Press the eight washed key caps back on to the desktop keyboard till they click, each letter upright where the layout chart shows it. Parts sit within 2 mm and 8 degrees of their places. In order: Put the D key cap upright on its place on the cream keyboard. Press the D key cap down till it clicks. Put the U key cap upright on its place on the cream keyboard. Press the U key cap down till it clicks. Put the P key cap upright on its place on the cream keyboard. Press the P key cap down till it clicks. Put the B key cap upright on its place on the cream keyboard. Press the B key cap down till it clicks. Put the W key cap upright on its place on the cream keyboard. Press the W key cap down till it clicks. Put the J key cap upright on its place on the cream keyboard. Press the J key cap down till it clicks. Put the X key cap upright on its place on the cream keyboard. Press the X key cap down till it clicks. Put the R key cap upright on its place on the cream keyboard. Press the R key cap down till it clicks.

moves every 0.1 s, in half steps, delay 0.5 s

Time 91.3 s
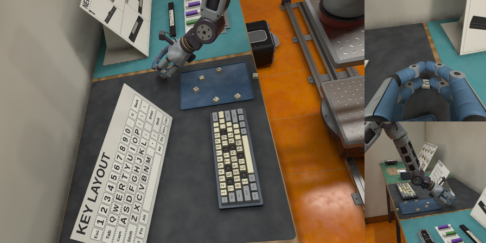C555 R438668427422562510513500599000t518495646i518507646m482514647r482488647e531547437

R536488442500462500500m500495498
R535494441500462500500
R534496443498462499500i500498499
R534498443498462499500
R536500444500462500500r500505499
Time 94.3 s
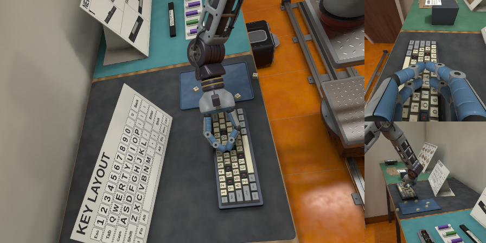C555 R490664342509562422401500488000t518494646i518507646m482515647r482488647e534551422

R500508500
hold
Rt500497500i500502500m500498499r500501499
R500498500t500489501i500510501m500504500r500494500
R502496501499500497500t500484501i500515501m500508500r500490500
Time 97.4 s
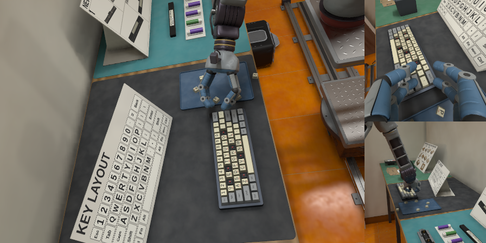C555 R487662379473565429407503538030t518477647i518523647m482523647r482477647e542537440

hold
R498512499
R498524499
R498528499
R500520500
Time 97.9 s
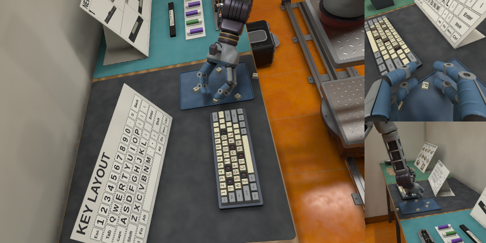C555 R485667390461566435414500551030t518477647i518523647m482523647r482477647e541537442

R495512502
R491504505
R489502506
R488502508t500503500i500498500m500498500r500503500
R491504507t500506500i500495500m500495500r500506500
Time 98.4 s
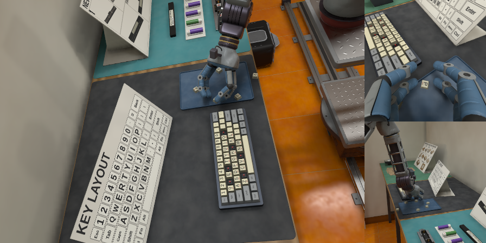C555 R484671390461566436414500551030t518477647i518523647m482523647r482477647e537541441

R493504506t500506500i500495500m500495500
R495504502t500506500i500495500m500495500r500506500
R497504501t500506500i500494500m500495500r500506500
R500504500t500506500i500494500m500495500r500506500
Rt500506500i500494500m500495500r500506500
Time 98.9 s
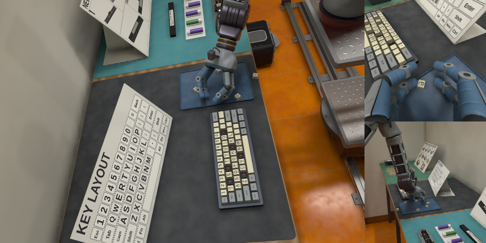C555 R482672391461566435414500551027t518479647i518522647m482522647r482478647e535542442

Rt500506500i500494500m500495500r500506500
Rt500506500i500494500m500499500r500502500
Ri500494499r500502499
Rt500501499i500497499m500497499r500504498
R500496500t500504498i500495497m500492497r500509497
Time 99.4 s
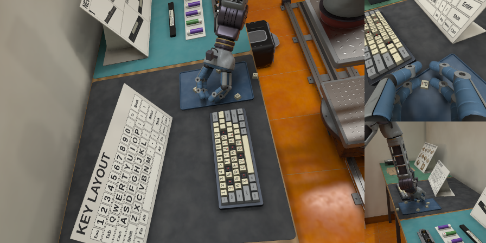C555 R481673392462566435414500551009t518489647i518514647m482515647r482484647e534542442

R500488500t500505497i500494497m500491497r500510497
R500472500i500494497
R500466500m500491497r500509497
R500474500
hold
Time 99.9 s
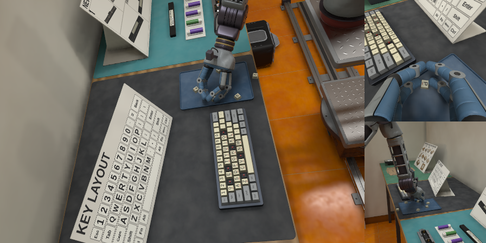C555 R481673392462566435414500551000t518494647i518508647m482514647r482485647e535542442

hold
hold
R505488474500486500500i500495498m500492497r500508497
R511478446500474500500t500503499i500496499m500493498r500507498
R513478431500466500500
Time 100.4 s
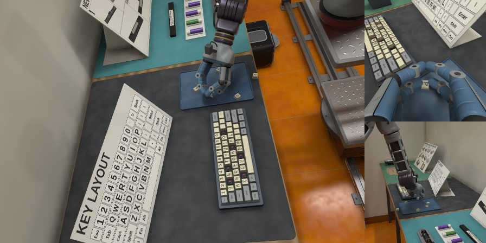C555 R481667392461566436414500551000t518495646i518507646m482513647r482487647e539538444

R513486429500464500500t500502499i500497499m500494498r500506498
R514494428500462500500
R514498428500462500500
R514502428500462500500
R514504428498462499500m500494498
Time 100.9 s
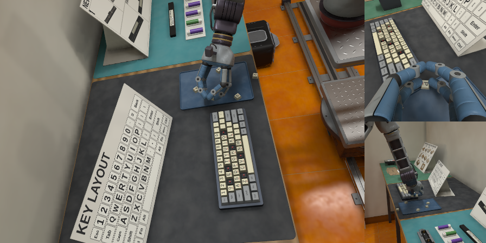C555 R483664384470566431409500540000t518495646i518508646m482513647r482486647e540538442

R514508434498466499500t500502499r500505498
R511510444500472500500
R508506466500482500500
hold
R500498500
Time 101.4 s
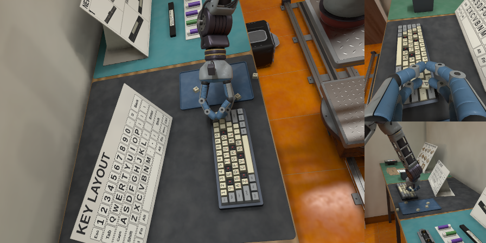C555 R487663365495566425400499507000t518495646i518508646m482513647r482486647e538542435

hold
hold
R500504500
R500508500500502500500
R500512500
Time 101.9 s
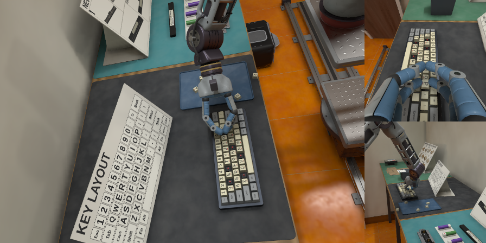C555 R490664355508566425401500489000t518495646i518508646m482513647r482486647e534547429

R500510500
R500508500
R500504500i500498499m500495498
Rt500497500i500502500m500498499r500502499
R502498501t500489500i500509500m500505499r500496499
R504496502501500498500t500484500i500514500m500509499r500491499
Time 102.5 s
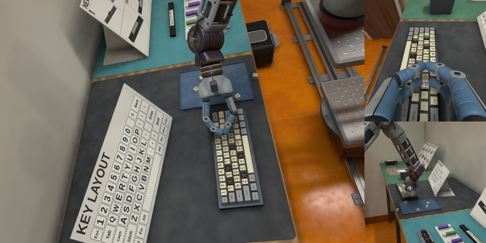C555 R489666355507566425400500490000t518495646i518508646m482513647r482486647e533548428

R507496503500500496500t500486500i500513500m500509499
R513496506500500491500m500506500
R518494508501500487500
R518496508503500488500
R515498506502500490500
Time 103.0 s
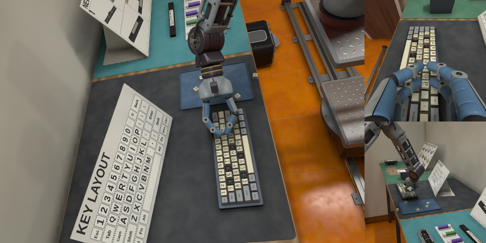C555 R490666356508566425400500490014t518485646i518515646m482517646r482483646e534548428

R509504504
R504508502
R500510500
R498508499
hold
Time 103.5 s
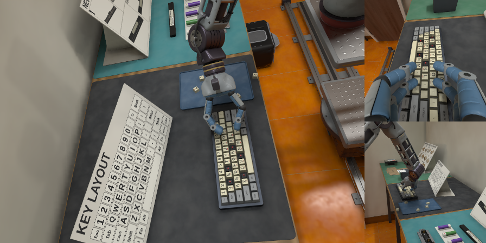C555 R494666357513566426401510491030t518477646i518523646m482523646r482477646e534547429

hold
Rm500502501
hold
R501502503m500503501
R501486518500506500500m500503501
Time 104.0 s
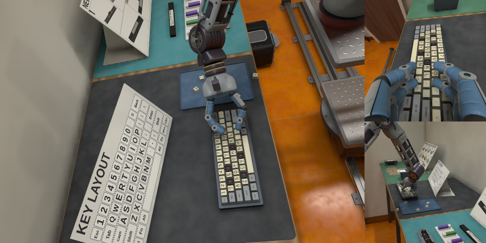C555 R494667357514566426401510490030t518477646i518523646m482521646r482477646e533548429

R498468539500514500500m500503501
R493464567501522503500m500501500
R490478587501528503500m500499500
R490490598500532504500
R492496599502532505500
R491498601503532503500
R491500601503532503500
R489504600505532504500
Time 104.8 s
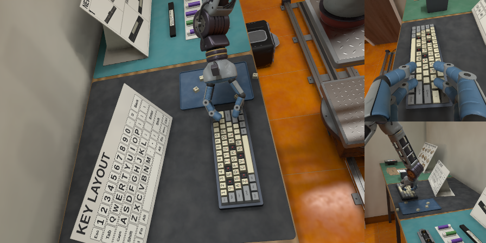C555 R493661370502566425401509505030t518477646i518523646m482524647r482477646e539540438

R491506596505532504500
R491514596503532503500
R491522594503532503500
R493526586505530502500
R495526572505524502500
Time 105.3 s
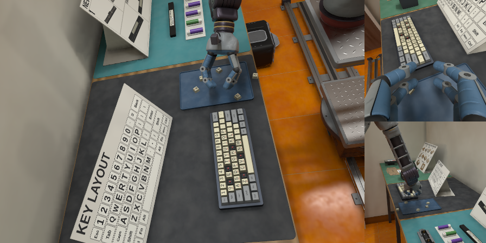C555 R490661397477567429406504534030t518477646i518523646m482523647r482477646e544533451

R496518544502514501500
hold
hold
hold
R502506495505502498500
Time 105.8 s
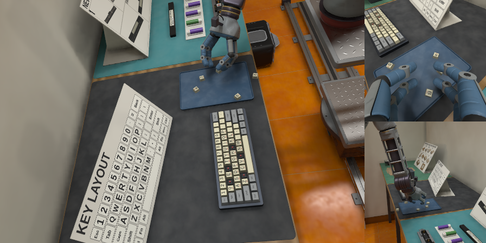C555 R487666421457568440419500558030t518477646i518523646m482523647r482477646e543533460

R505512493509502493500
R506512492509502493500
R503512493509502495500t500501500i500499500m500498500r500501500
R502518495506500496500t500504500i500496500m500495500r500504500
R501524498
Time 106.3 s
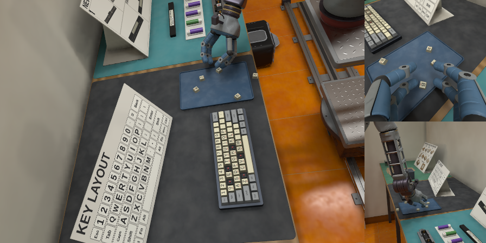C555 R487667423456569442420500561030t518477646i518523646m482523647r482477646e542534461

R500520500t500504500i500496500m500495500r500504500
R500510500t500504500i500496500m500495500r500504500
R500504500t500504500i500496500m500495500r500504500
Rt500504500i500496500m500495500r500504500
Rt500504500i500496500m500495500r500504500
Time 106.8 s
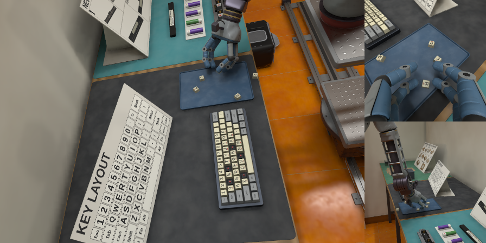C555 R488672421459574447421500561024t518480646i518520646m482519647r482480646e541535458

Rt500504500i500496500m500495500r500504500
Rt500504500i500496500m500499500r500499500
Rt500504500i500495500r500499500
R500496500t500504500i500495500
R500486500t500504500i500495500
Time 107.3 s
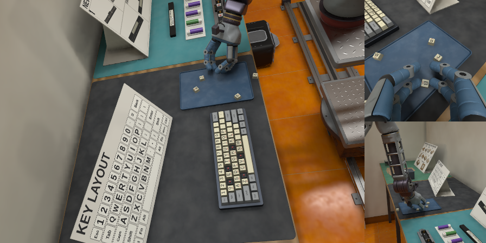C555 R488673421459574447421500561013t518486646i518515646m482514647r482485646e540536457

R500472500t500504500i500495500
R500464500t500500499i500499500m500497499r500502500
R500474500t500503498i500495497m500492497r500507498
Ri500494497
Rm500493497r500507497
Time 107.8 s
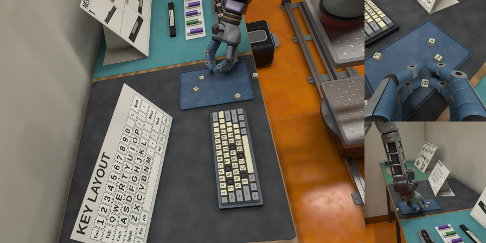C555 R488672421459574447421500561000t518492646i518508647m482514647r482484647e541535458

hold
R501498494i500496498m500494498r500506498
R504490467500492500500r500505498
R509482434500482500500t500502500i500497499m500495499r500504499
R511480409500474500500i500498499
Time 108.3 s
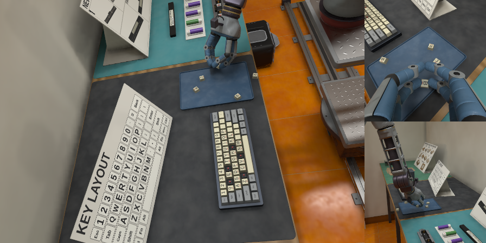C555 R488667421459574447421500561000t518493646i518506646m482512646r482485646e546531458

R514482397500470500500m500496498
R514486393500468500500m500496498r500504499
R514490393498470499500t500501499
R513496390498470499500m500496499r500503499
R513498390498468499500
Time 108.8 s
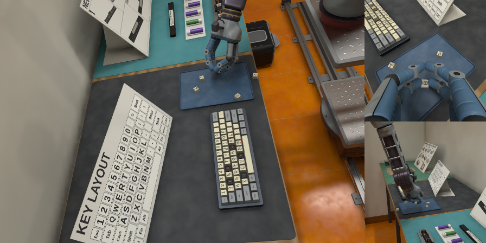C555 R490664409465574443414500552000t518493646i518506646m482513647r482485646e548531453

R515500391500468500500i500498499
R514500393500468500500
R515500391498468499500
R513504390498470499500
R515508391497470501500
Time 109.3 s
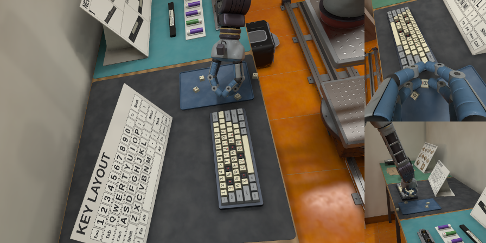C555 R494662380483574435403500525000t518493646i518507646m482513647r482485647e548533440

R513510395497470501500
R511510409500474500500
R509510430500480500500
R504506460500488500500
hold
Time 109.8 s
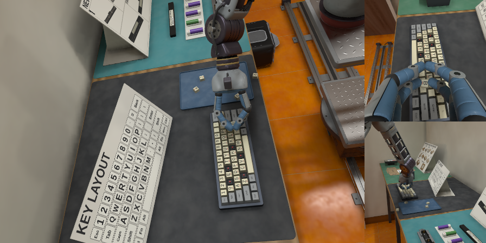C555 R497662354500575433400500500000t518493646i518507646m482513647r482485647e545539428

hold
hold
hold
R500506500498504499500
R500510500500508500500
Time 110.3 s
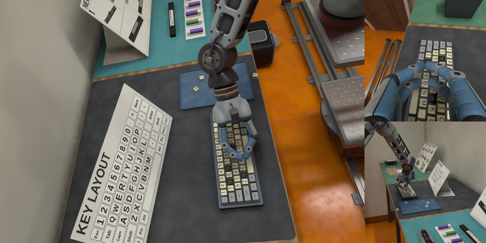C555 R500665335513575435402500481000t518493646i518507646m482513647r482485647e542548416

R499512502500506500500
R500510500
R499508502500502500500
R500504500t500501500m500497499
R500500500t500497500i500502500m500500499r500501499
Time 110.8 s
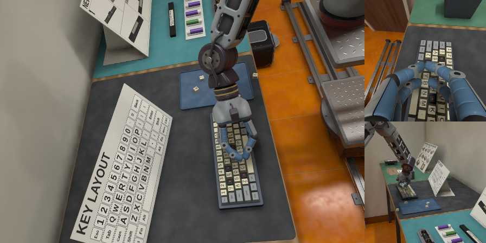C555 R500666335511574434401500484000t518493646i518507646m482513647r482485647e542548416

Rt500489501i500510501m500506500r500496500
R504498502t500485501i500515501m500510500r500493500
R507496503500500496500t500488500i500514500m500509500r500493500
R515494506501500492500i500508500
R520494509503500488500
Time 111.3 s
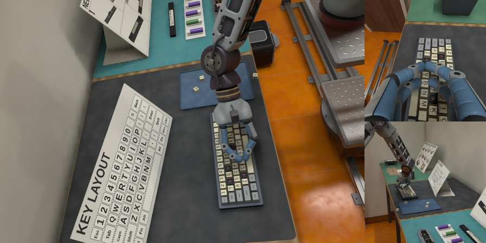C555 R500667336510574434401500486000t518493646i518507646m482513647r482485646e541549416

R521494507501500487500t500499500
R515498505500500489500i500501500
R507504503
R502510501
R500510500
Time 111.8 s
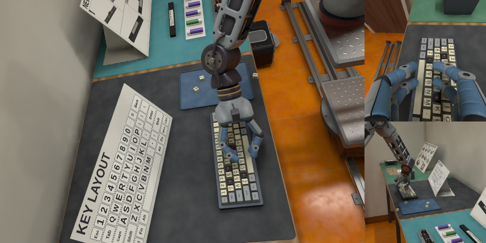C555 R503666337513574434401505486028t518478646i518522646m482523646r482478646e542548417

R500508500
hold
Rm500501501
hold
hold
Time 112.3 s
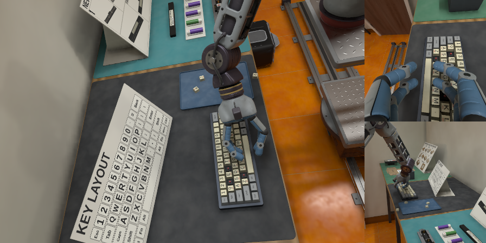C555 R505667338517574434401510486030t518477646i518523647m482523646r482477646e541548417

R502486516500498500500
R502470536m500502502
R498466565497496501500m500501501
R495480585495494502500
R495490596494494504500m500499499
R497498597494494504500
R497502597496494505500
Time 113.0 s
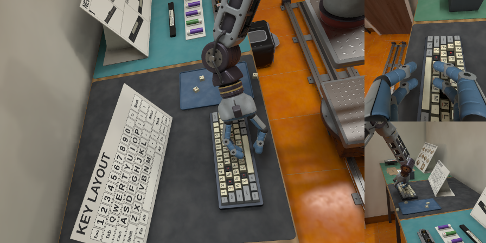C555 R505665340517574434402509485030t518477646i518523647m482523647r482477646e542547417

R497504597496494505500
R497510597494494504500
R496520594494494504500
R496526583497496503500
R498526569497496503500
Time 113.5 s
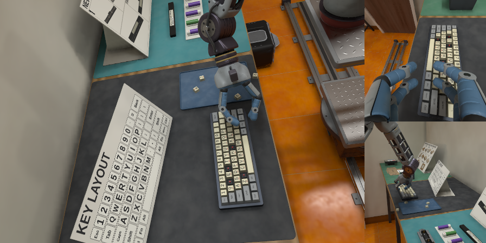C555 R504661366518571432402505480030t518477646i518523647m482523647r482477646e542540433

R500518539
hold
hold
R498500499
hold
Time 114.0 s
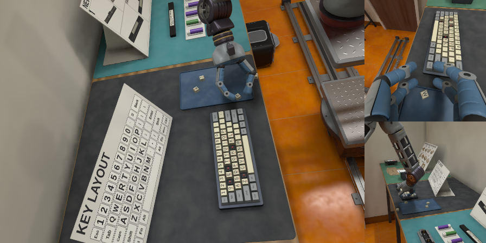C555 R504666388518568429403500476030t518477646i518523647m482523646r482477646e536540446

hold
R499512502
R497526503t500501500i500498500m500499500r500501500
R497530501t500504500i500495500m500495500r500504500
R500524500500498500500
R500516500t500504500i500495500m500495500r500504500
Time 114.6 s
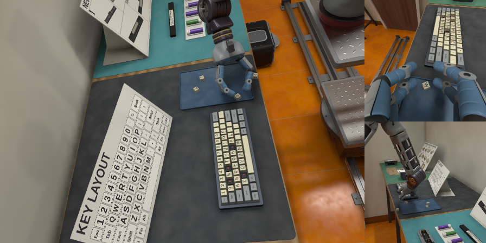C555 R504667390518568429403500475030t518477646i518523647m482523646r482477646e535541446

R500510500t500504500i500495500m500495500r500504500
Rt500504500i500495500m500495500r500504500
Rt500504500i500495500m500495500r500504500
Rt500504500i500495500m500495500r500504500
Rt500504500i500495500m500495500r500504500
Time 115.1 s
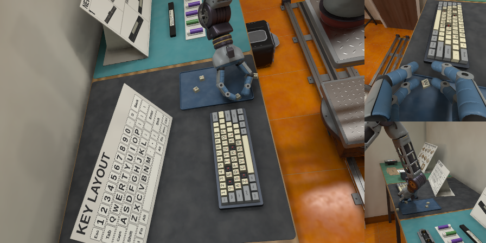C555 R503673390519568429403500474021t518481646i518518647m482518646r482481646e530545445

Rt500504500i500495500m500499500r500499500
Rt500504500i500495500r500499500
R502496501t500504500i500495500
R502486501t500504500i500496500
R500472500t500504501i500497500
